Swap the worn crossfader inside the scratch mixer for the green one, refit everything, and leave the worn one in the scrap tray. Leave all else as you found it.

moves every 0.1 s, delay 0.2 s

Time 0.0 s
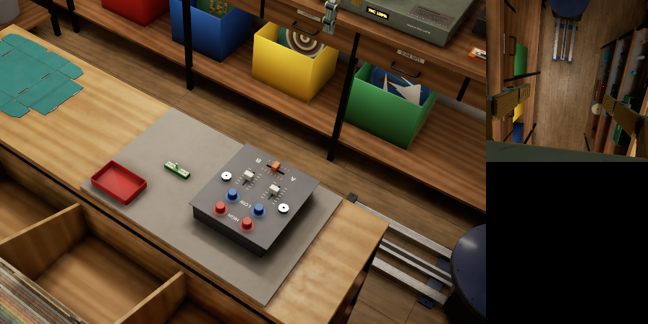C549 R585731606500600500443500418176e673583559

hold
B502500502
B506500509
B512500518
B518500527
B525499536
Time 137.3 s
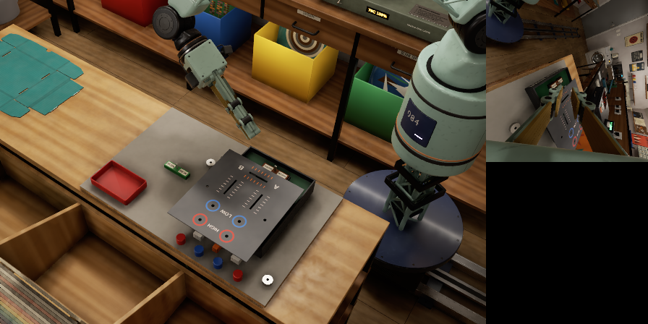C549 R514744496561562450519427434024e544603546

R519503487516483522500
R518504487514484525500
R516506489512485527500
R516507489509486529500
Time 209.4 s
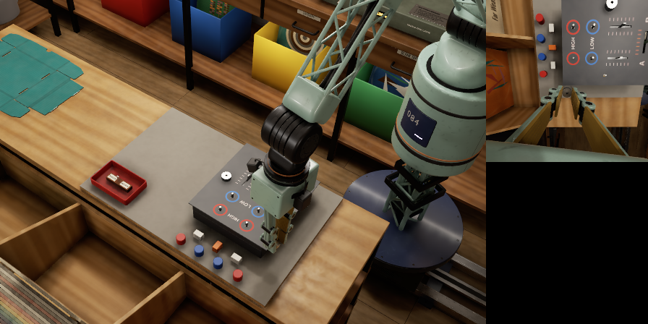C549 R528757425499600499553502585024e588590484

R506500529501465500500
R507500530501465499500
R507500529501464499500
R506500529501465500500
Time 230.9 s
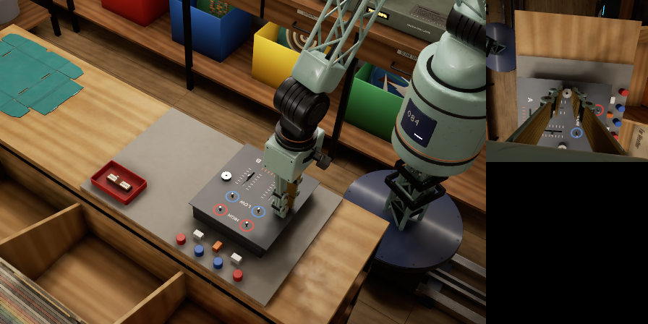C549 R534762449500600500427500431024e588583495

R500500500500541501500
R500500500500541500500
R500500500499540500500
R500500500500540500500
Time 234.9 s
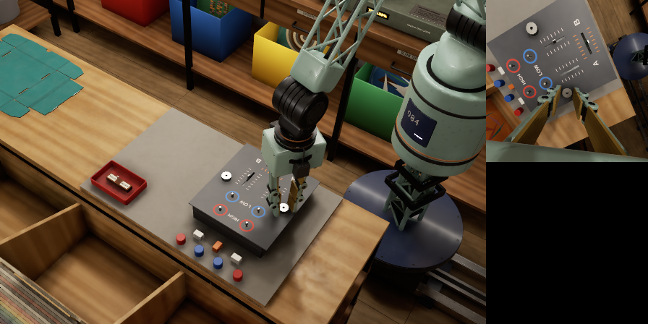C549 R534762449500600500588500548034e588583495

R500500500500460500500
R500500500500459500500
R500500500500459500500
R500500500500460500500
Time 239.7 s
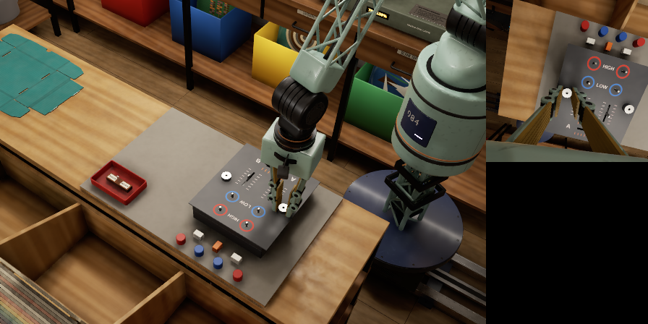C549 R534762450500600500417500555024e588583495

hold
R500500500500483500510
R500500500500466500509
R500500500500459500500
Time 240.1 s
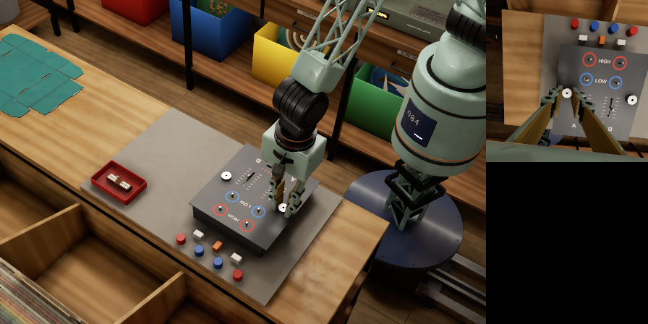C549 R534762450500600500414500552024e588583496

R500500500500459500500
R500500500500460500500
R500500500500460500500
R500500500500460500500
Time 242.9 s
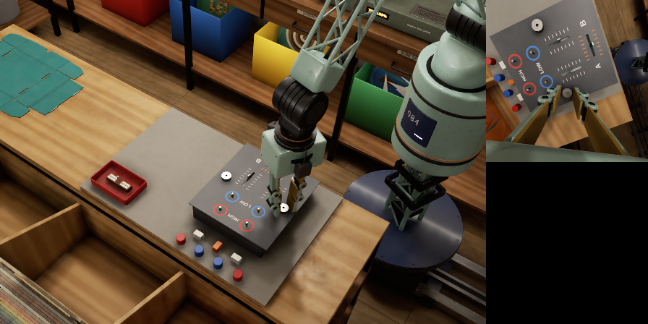C549 R534762449500600500580500561033e588583496

R500500500500488500500
R500500500500519500500
R500500500500537500500
R500500500500541500500
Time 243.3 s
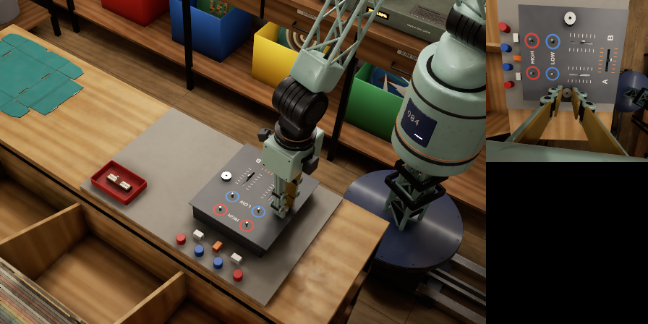C549 R534762450500600500578500562025e588583496

R500500500500540500500
R500500500500540500500
R500500500500540500500
R500500500500540500500
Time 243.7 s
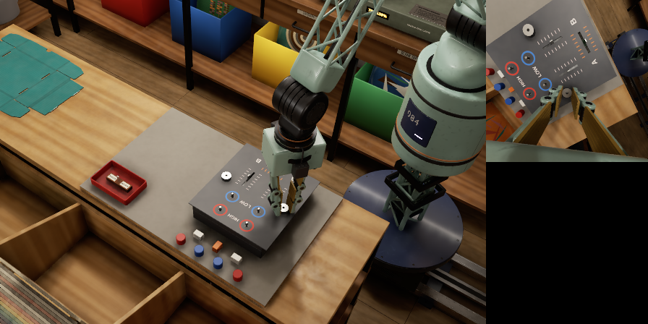C549 R534762449500600500600500506025e588583496

R500500500500540500500
R500500500500540500500
R500500500500540500500
R500500500500540500500
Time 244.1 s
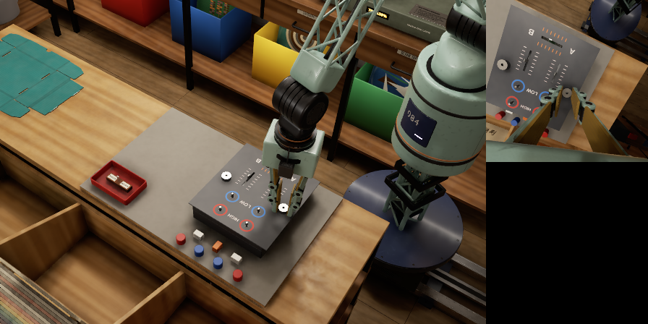C549 R534762449500600500585500448025e588583495

R500500500500540500500
R500500500500540500500
R500500500500539500500
R500500500500539500500
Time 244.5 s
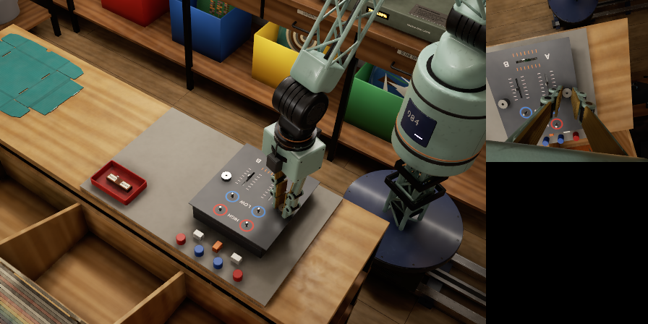C549 R534762450500600500547500412025e588583495

R500500500500540500500
R500500500500540500500
R500500499500540500500
R500500499500540500500
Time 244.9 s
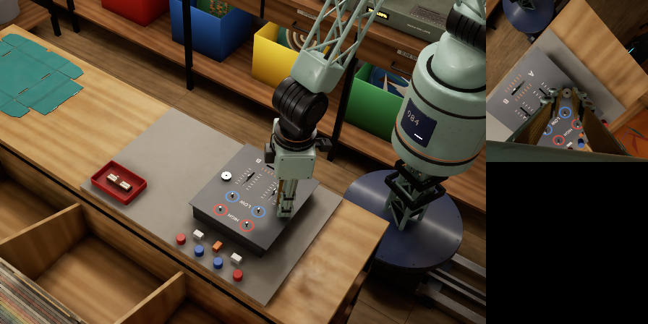C549 R534762450500600500482500402025e588583495

R500500499500540500500
R500500500500540500500
R500500500500500500500
hold
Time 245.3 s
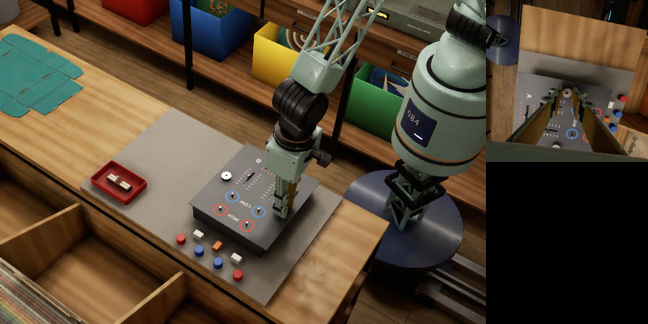C549 R534762449500600500434500425024e588583495

hold
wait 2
R500500500500500500512
hold
hold
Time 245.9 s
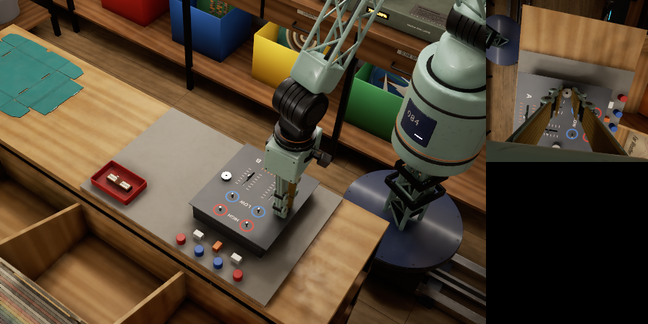C549 R534762450500600500447500415024e588583495

hold
R500500500500500500503
R498492498500497500500
R495479495500492500500
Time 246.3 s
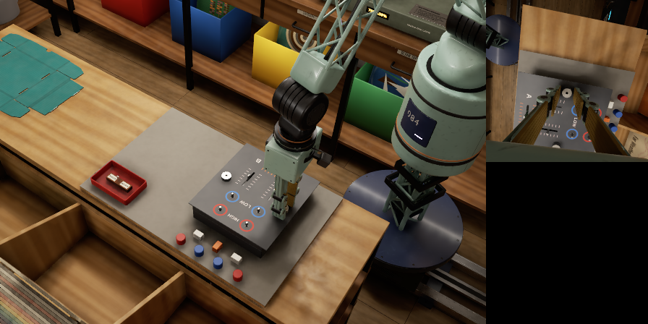C549 R534762449500600500447500415040e588583495

R489477488500482500500
R481488480500470500500
R475499475500463499500
R474501475500461500500
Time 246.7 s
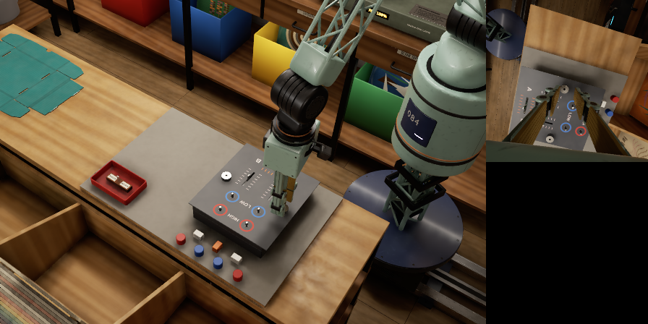C549 R529755445500600500471500404040e589582496

R474500475500461500500
R475501474499460501500
R475502474499461501500
R475501475498461501500
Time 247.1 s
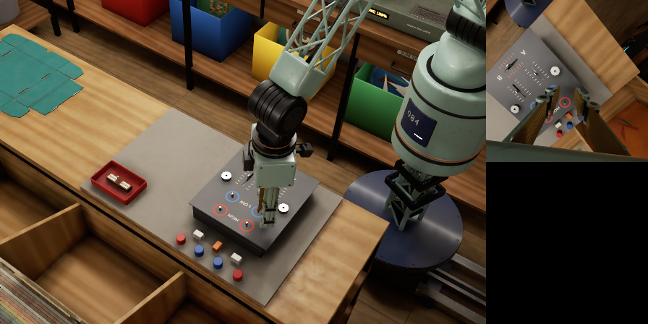C549 R518755434501600501530501405040e583590490

R475512475499463501500
R478526478499467501500
R485535484499477501500
R493534493498489501500
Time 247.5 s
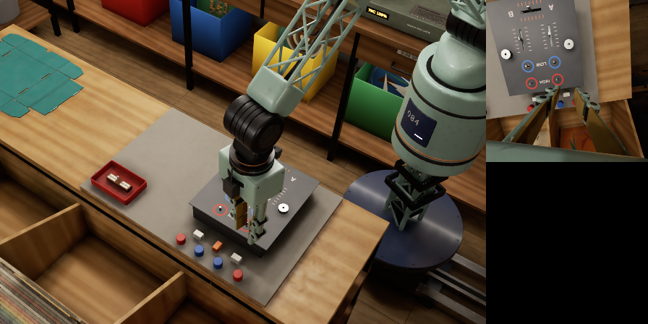C549 R509758425501600501572500431040e576601483

R498522498498497502500
R500510500
R501501500499500501500
hold
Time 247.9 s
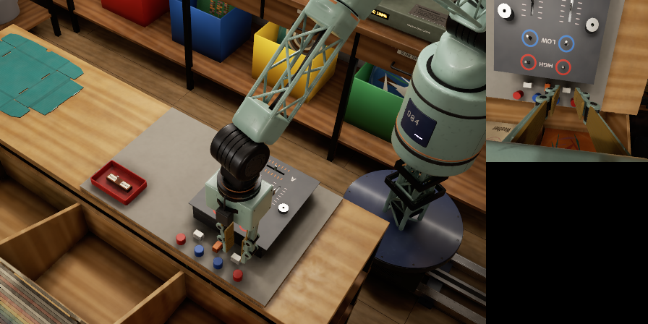C549 R506770421501600501582500443040e572608480

hold
R500505501
R499512501500501500500
R499517501500502500500
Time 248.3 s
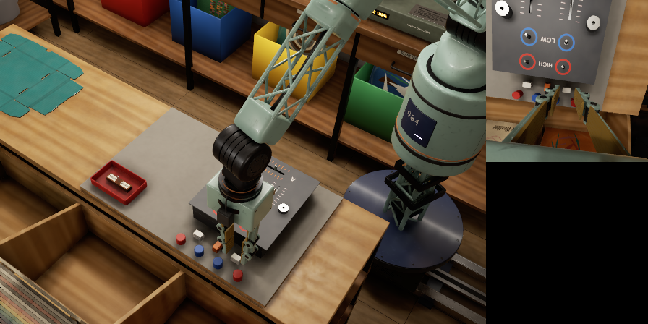C549 R506770421500600500582500443040e572607480

R499516500
R500509500
R500504500
hold
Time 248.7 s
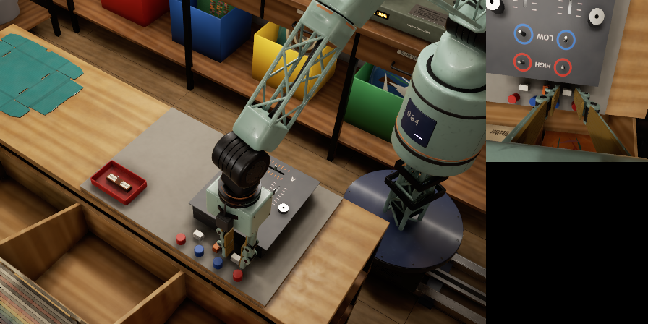C549 R505776422500600500581500442040e570611478

R500500500500500500460
hold
hold
hold
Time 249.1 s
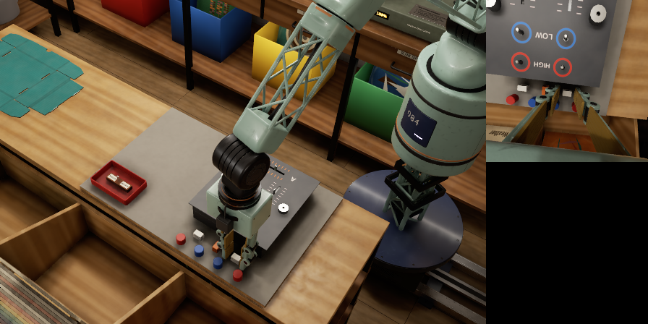C549 R505777422500600500581500442039e570611478

hold
hold
R500497500
R500486500
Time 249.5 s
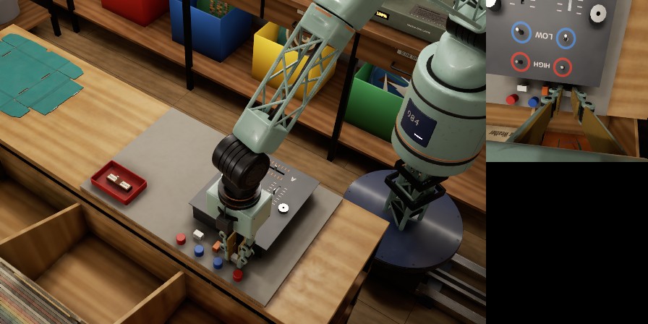C549 R505777422500600500581500442023e570611478

R500473501
R502460503
R505457509500500500500
R512465522
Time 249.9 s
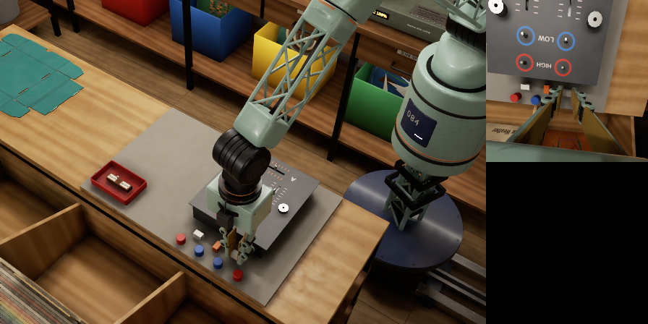C549 R505769422500600500581500442023e574604482

R518478534
R522490541
R524497544
R525501544
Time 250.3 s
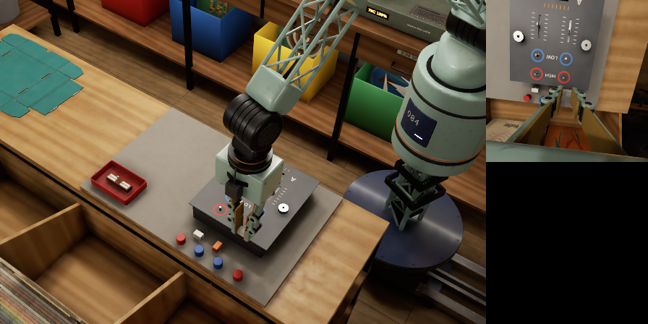C549 R513755435498600498581500442023e581590492

R525501544
R524500543502499499500
R522501540
R517504531
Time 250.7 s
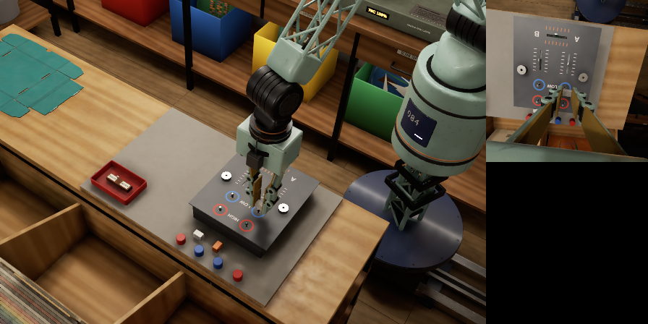C549 R524755454498600498582500442023e586581502

R511507520502500498500
R505505509
hold
hold
